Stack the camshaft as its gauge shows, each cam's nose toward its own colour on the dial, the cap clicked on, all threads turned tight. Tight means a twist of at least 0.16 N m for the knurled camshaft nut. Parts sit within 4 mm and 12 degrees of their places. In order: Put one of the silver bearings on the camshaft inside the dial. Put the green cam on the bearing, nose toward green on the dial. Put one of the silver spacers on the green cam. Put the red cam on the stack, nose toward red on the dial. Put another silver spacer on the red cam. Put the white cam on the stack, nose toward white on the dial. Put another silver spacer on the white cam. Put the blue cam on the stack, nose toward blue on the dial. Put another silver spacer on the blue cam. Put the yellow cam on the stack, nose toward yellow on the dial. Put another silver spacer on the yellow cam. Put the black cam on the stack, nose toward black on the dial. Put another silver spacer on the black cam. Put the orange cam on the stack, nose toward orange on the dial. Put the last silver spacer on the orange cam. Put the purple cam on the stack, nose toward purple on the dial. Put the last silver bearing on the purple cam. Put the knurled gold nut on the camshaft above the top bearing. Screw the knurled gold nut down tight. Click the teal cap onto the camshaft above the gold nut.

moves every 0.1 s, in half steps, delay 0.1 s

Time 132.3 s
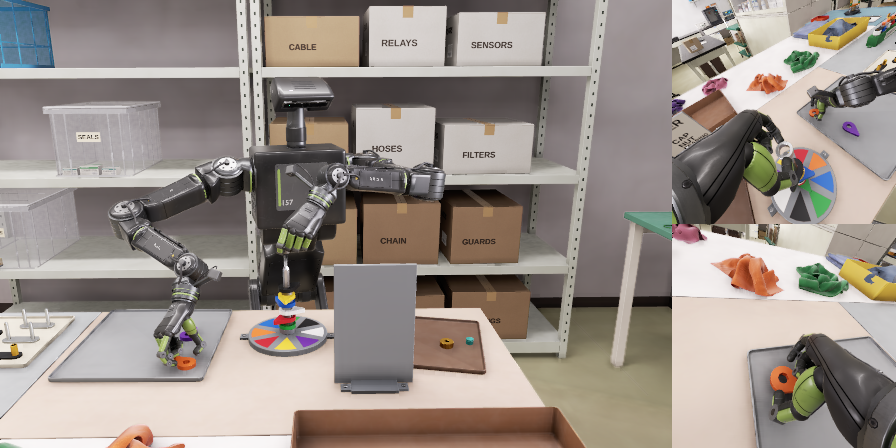C515 R414657526531592477442499418031t516515607i516579608m506544574r490540566l479539560e359595609 L470606562465593512534500594013t518473607i517435608m507455563r490458556l478458551e563573614

R501514503 L503518504
R501514503t501505499i501494499 L503522504
R501510503t501512499i501488499 L501526503
R501506503i501489500 L501526503
Rt499500500i500500499 L500526504e500506500
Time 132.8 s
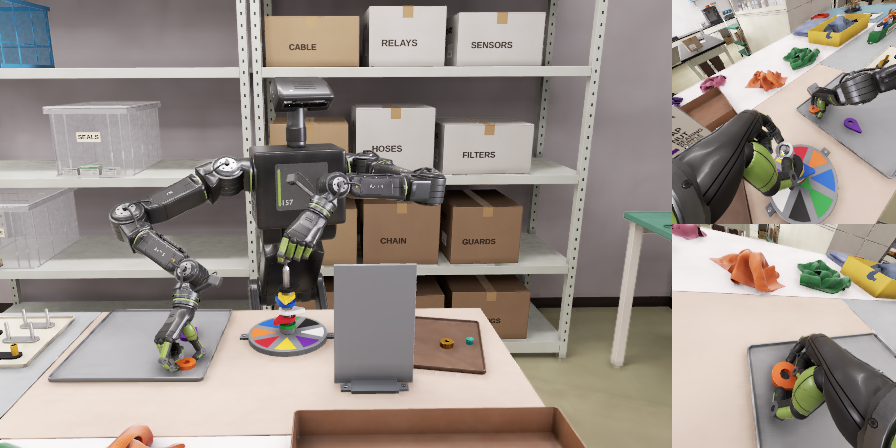C515 R414661527531592477442499418023t517520607i516572608m506544574r490540566l479539560e359597609 L470613563465593513534500594013t518473607i517435608m507455563r490458556l478458551e563577615

Rt499503499i500497498m500500498r500500498l500500498 L501526503e500506500
Rt499506498i501494497m500500497r500500497l501500497 L502526501
Ri501492497m500500497 L504530502
Rt500508499i501492498m500500497r500500497l501501497 L501536503
Rt500509498i501491497m500500497r500500497 L501544503
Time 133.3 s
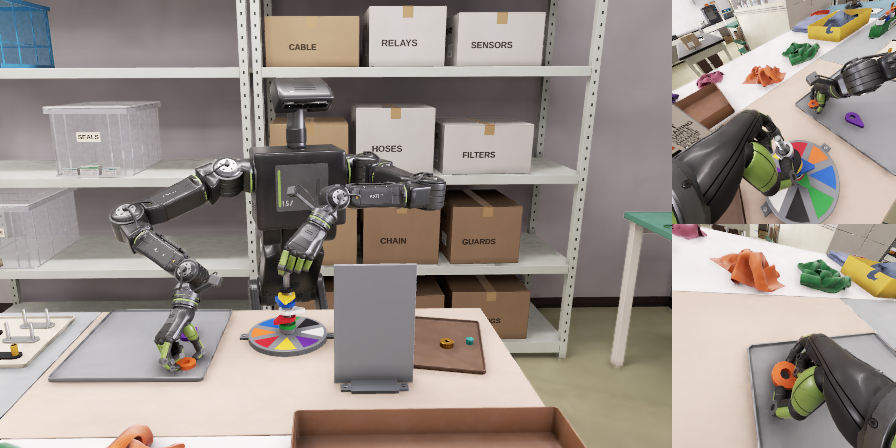C515 R415661527531592477442499418023t517520606i517573607m506544571r490540563l479539557e359597609 L470620563465593512534500594013t518473607i517435608m507455563r490458556l478458551e564579615

Ri501491498m500500497l500500498 L501536503
Rm500500497r500500497l500500498 L501522503
L501510503
R501502503500500500500m500500497r500501497l500501498 L502508501
hold
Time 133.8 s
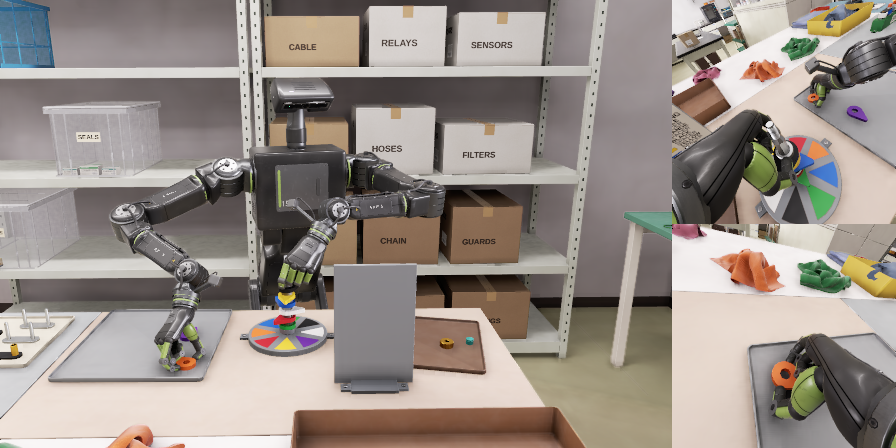C515 R415661527531592477442500418023t517520606i517572607m506544567r490540559l479540553e359597609 L470628563465593512534500594013t518473607i517435608m507455563r490458556l478458551e563584615

Rm500500497l500501498
Rr499501498
hold
Rm500501499r499501499l500501499
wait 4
R501490503 L501498503t500495498i501507497r500499500
R501478503 L501496503t500499499i500502499r500499500
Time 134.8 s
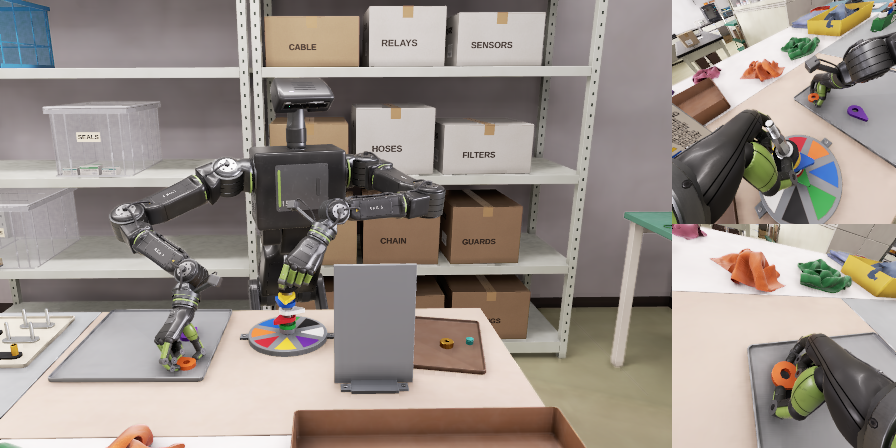C515 R415661527532592477442500418024t517521606i517572607m506545563r490542556l478542551e359597609 L470628562465593512534500594013t518473606i517435608m507455563r490458556l478458551e563585615

R504460505500498500500t500508498i501492497r500501499 Lt500501500i500499500r500501500
R512448508500496500500t500505499i501495498m500500499e494476499 L503494504t500504500i500497500r500501500
R527440518499490502500t500504499i501496499m501500500r500501500 L503486504t499506500i499494500m500500501
R542438528499486502500m500500501l500500501 L505478503t499507500i499493499m500501505r500501502l500501501
R550436535500482500500r500500501 L521476495t499503500i499495500m500501506r500501506l501502505
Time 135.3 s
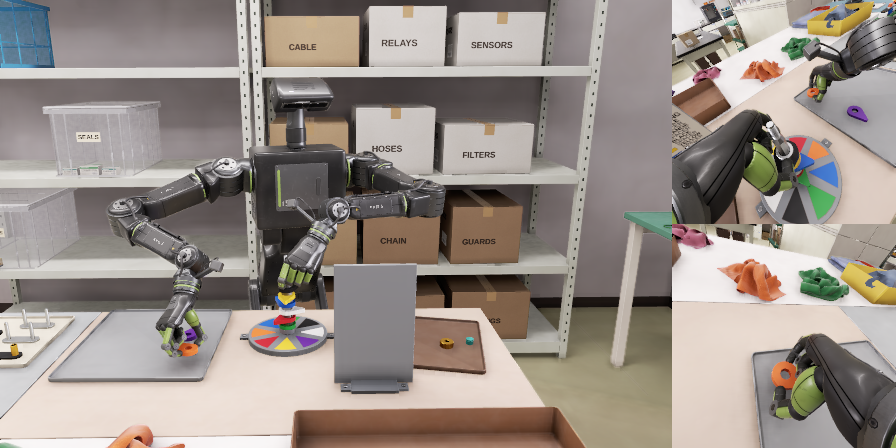C515 R417651528532592479446499416024t517520607i517573607m506545563r490543556l478542551e358593609 L470627562465593512534500594018t518476607i517432608m507455563r490458556l478458551e564584615

R556432536500480500500 L540478489i500499500m500500506r500501505l500502504
R558430537500480500500 L564492493500508500500t500499500m500500506l501502504
R559430537500480500500 L583510500500516500500m500501505r500500502l501502503
R559430539500480500500i500495498l501499500 L587528515500524500500m500501504r500500502l501501503
R557434538500480500500 L580540532500530500500r500500502
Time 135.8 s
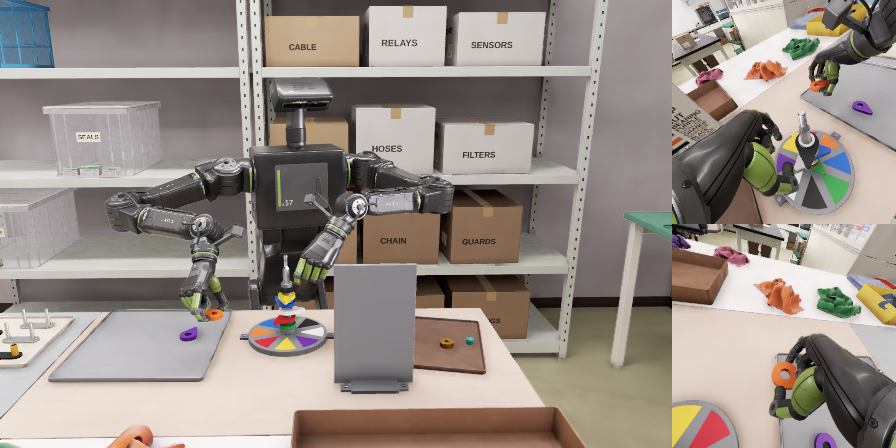C515 R431633538535592484461499408024t517521607i517573608m506545564r490543557l478542552e358589608 L483624561466593514540500592022t517479607i517428608m507456572r490460562l479461556e572583621

R555432537501480498500e515480479 L576544539500534500500r500500502e545526548
R555432537501482498500e517478475 L574544540500536500500r500500502l500499501e539528547
R555432537500482500500 L576546539500536500500r500500502e533528544
R555434537502480501500 L576548539500536500500l500499501
R559436537500480500500 L576544539500534500500r500500501
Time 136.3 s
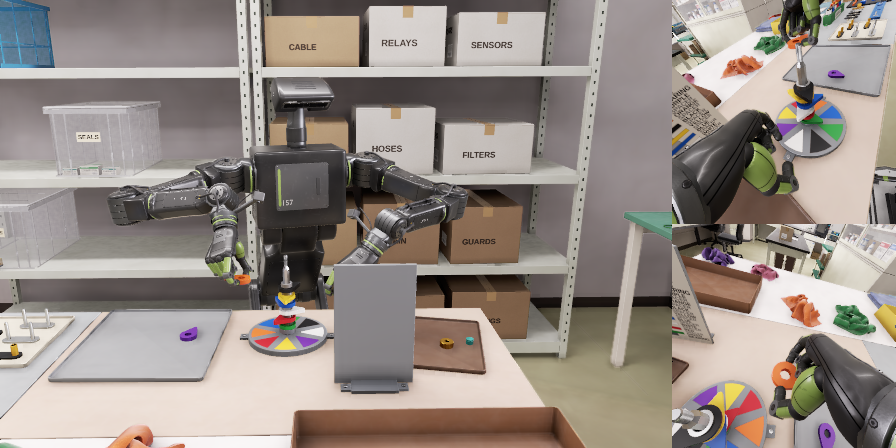C515 R446616548537592491478499402024t517520607i517573607m506545564r490542557l478541552e362584602 L504637571472593524566500575022t517479607i517428608m507456574r490460565l479461559e584591633

R562442541500478500500 L576546539500534500500
R567460544500478500500 L573550538500534500500
R569478545500478500500 L564552533500530500500
R560492540500482500500 L542554524500522500500
R544500532500486500500e531496480 L520550513498512499500
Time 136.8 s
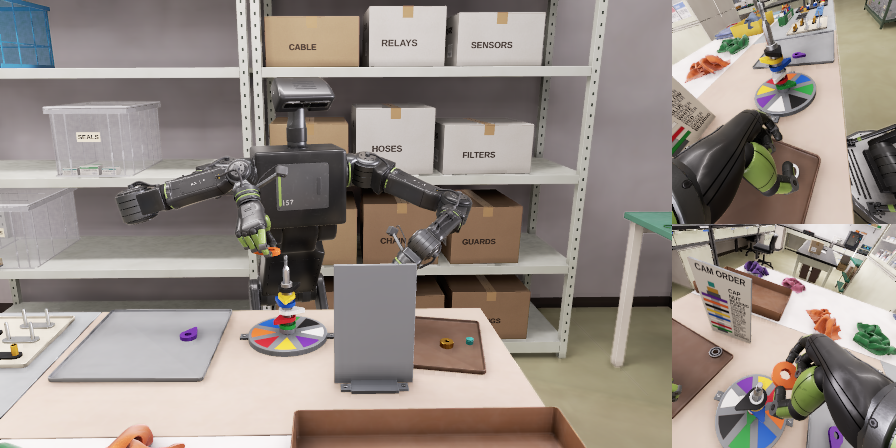C515 R465604561538593499500499400024t517520607i517573607m506545564r490542557l478541552e374582592 L525652582480593532586500551022t517479607i517428608m507456574r490460566l479461559e588599643

R522504518 L506532505
R505502507501498498500 L502512501
R499502502 L497502501
L497500501
hold
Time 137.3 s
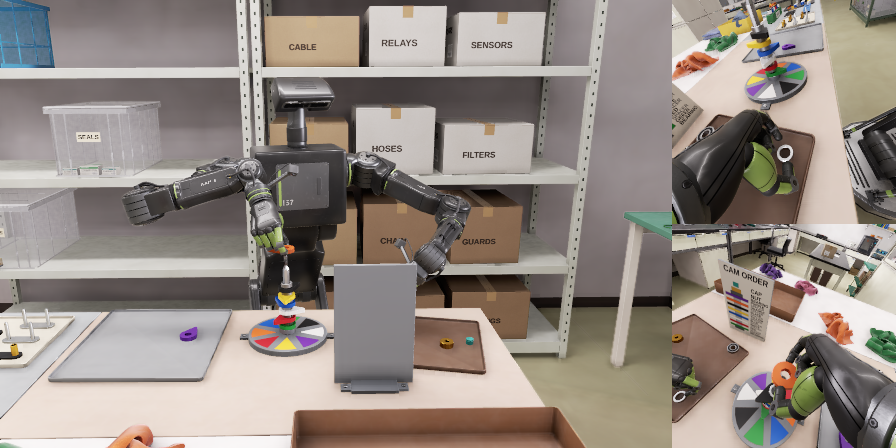C515 R470604564538593501504499400024t517520607i517573607m506545564r490542557l478541552e376581590 L527658583482593533588500548022t517479607i517428608m507456574r490460566l479461559e587601643

R499498502
hold
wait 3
R497498501 L497498501
hold
hold
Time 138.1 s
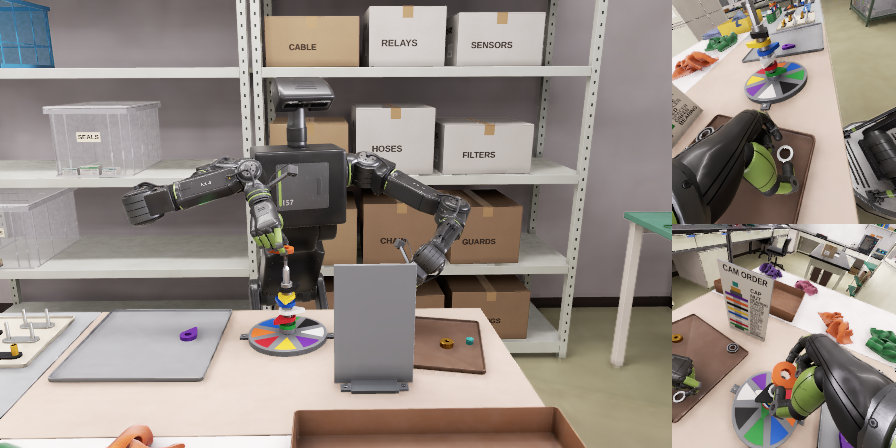C515 R469605564538593501504499400024t517520607i517573607m506545564r490542557l478541552e376582591 L527658583482593533588500548022t517479607i517428608m507456574r490460566l479461559e587601643

hold
R500504504500504500500 L499504502
R499510506497506501500 L498510499
R500516504497506501500 L498514499
R500520504 L500514500t501494500i501506500e497500494
R501524503 L500512500t501488500i502512500
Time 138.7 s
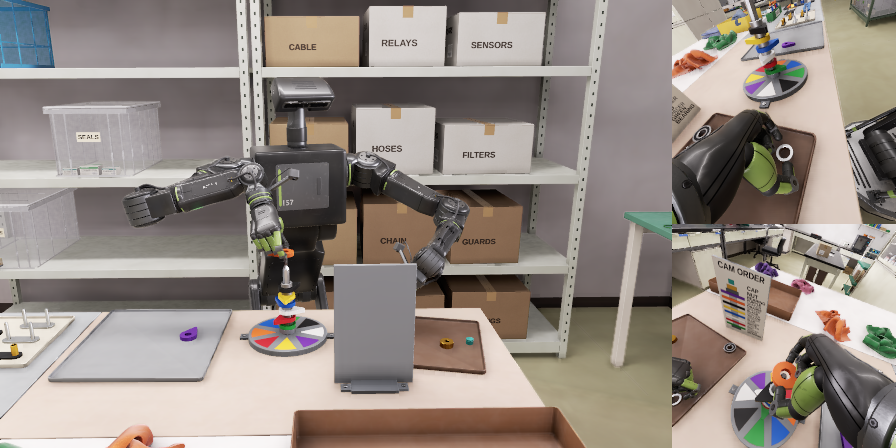C515 R469608564538593499500498400024t517520607i517573607m506545564r490542557l478541552e376583590 L526661582482593533588500548022t517479607i517428608m507456574r490460566l479461559e586602643

R499526502 L500506500i501512500
R499526502 Lt500493500i500502500
R499526502 Lt499501498i500502497
R499526502 Lt499498497i501506496m500500497r500500497l500500498
R499526502 Lt500496496i502510495l501500497
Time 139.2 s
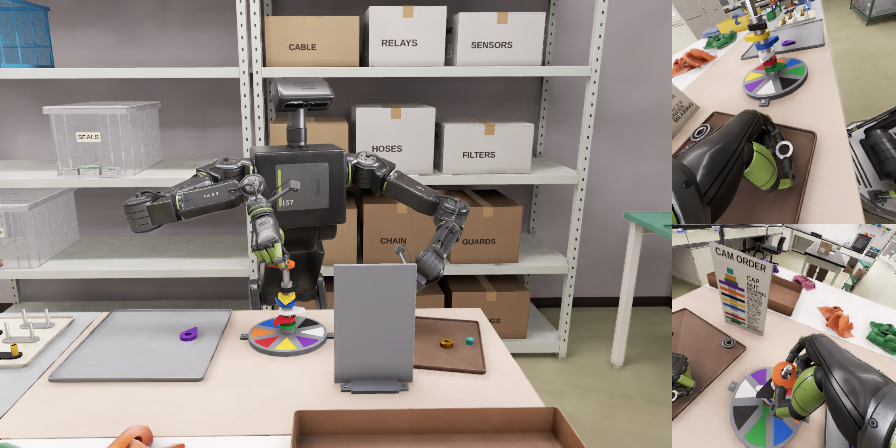C515 R469616564538593499500499400024t517521607i517573607m506545564r490542557l478541552e375587592 L526662582482593533588500548013t517474606i517434607m507456573r490460565l479461559e586602642

R499530502 Li501508497m500500497r500500497
R500534504t501505499 Lt501493497i502510497m500500497r500500497l501499497
R498528504t501504499i501495499 Lm500500497r500500497
R498518504t501505499i501494499 Lm500500497l500500498
R501510503t500506499i501493499m500500499l500501499 Lt500493497m500500497r500500497l500500498
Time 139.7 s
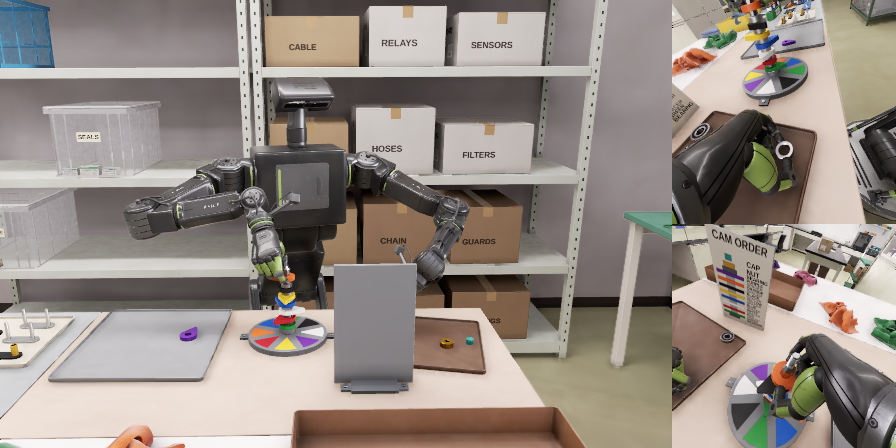C515 R469623564538593499500499400024t517521606i517573607m506545564r490542557l478541552e375591593 L526662582482593532588500548012t518473606i518435608m507456568r490460561l479460555e586602642

R501508503t500507498i501492498r500501499
Rt500506499i501493498 Lm500500497r500499497l500499498
Rt500503499i500495499
Rl501500501
Rt500504499m500500501r500499501 Lm500499498r500499499l500499499
Rt500503499i500496499
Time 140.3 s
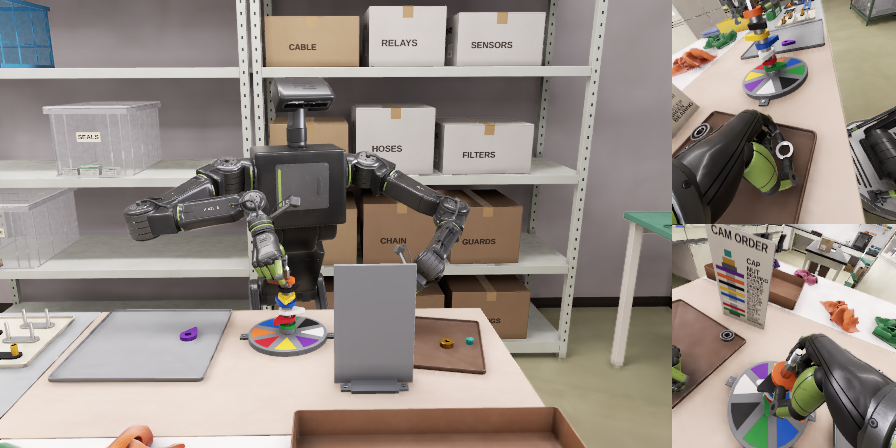C515 R470625564538593499500499400024t517521606i516573608m506545563r490543556l478542551e375592593 L526662582482593533588500548012t518473607i518435608m507456564r490459557l478459552e586602642

Rt500501500i500498500m501500500r500500499l500500499 L499490502
R498496504t500499500i500501500m500500499r500501499 L498480504r499499499l500500499
Rt499497500i500503500 L497468501500498500500
R499494502t498495501i499505500 L494462499
R499486502t499495501m500499505r500500503l501498502 L486456497500496500500
R497478501m500499506r500499504l501498505e502484496 L476454494500492500500
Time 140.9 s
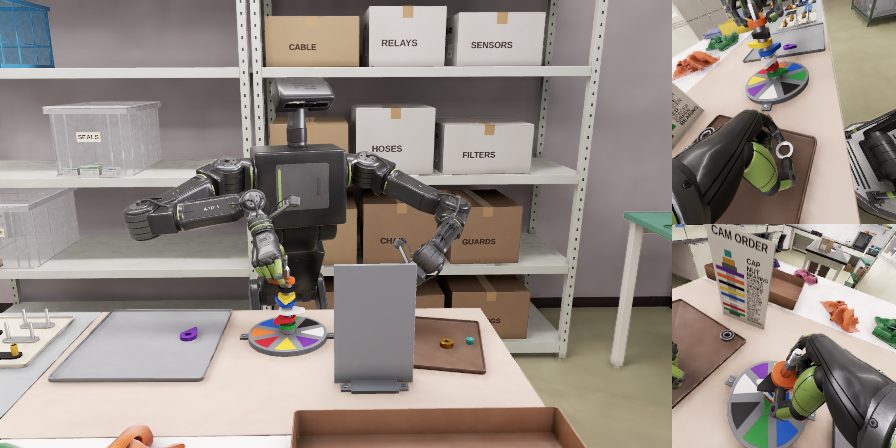C515 R469624564538593499500499400028t516518607i516576608m506545563r490543556l478542551e375592593 L526656582482593533587500548013t518473607i518435608m507455563r490458556l478458551e587600642

R481476502m500500506r500498507l500498504e483478507 L469450491500488500500
R458478503500498500500m500500506r500499504l500500504 L461446489500484500500
R436488505500488500500m500500505l500499504 L453444487500482500500
R426500509500474500500m500499504r500500502l501499504 L451442486500482500500
R434512515502458501500m500500502 L451440486500482500500
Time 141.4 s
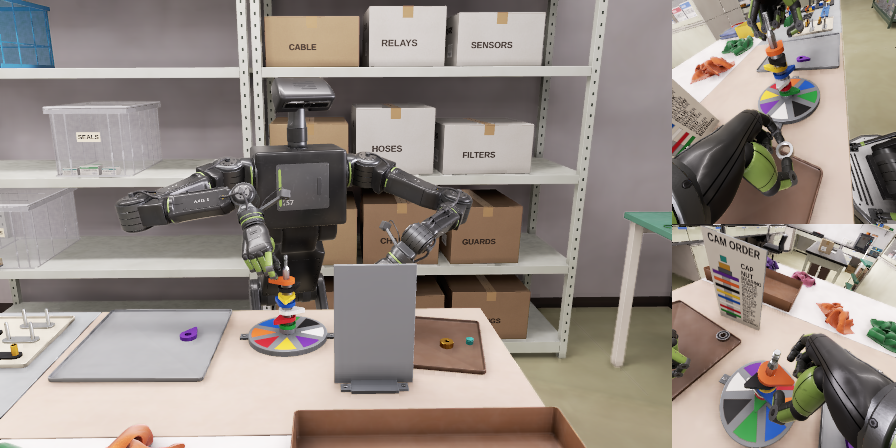C515 R462620564537593500504499400032t516515607i516579608m506544572r490542562l478540556e366587598 L517643579478593530581500559013t518473607i518435608m507455563r490458556l478458551e587595640

R449518516502450501500r500500502 L453440487500480500500e491468478
R456522516501446498500m500500501r500499502l500500501 L453442487499480502500e491464478
R458522516500444500500 L455442486499482502500
R458520516498444499500 L455444488500482500500
R458522516500444500500 L455442488500482500500
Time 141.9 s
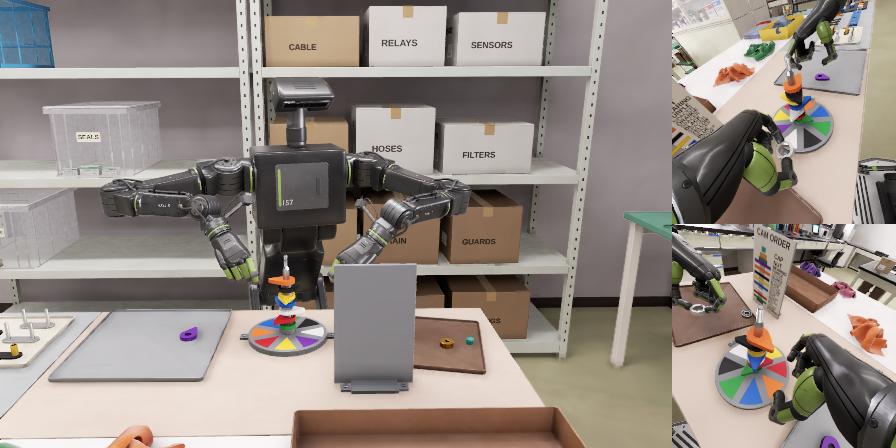C515 R447625569533593517547499412032t516515607i516579608m506543574r490541565l479539560e350582617 L504628574473593526569500572013t518473607i518435608m507455563r490458556l478458551e585586634

R457522518500444500500 L453440487500480500500
R459522519500444500500 L453440487500480500500
R456524516500444500500 L453444487500482500500
R452528511500442500500 L451446486499482502500
R442534499498444499500 L447456484499480502500
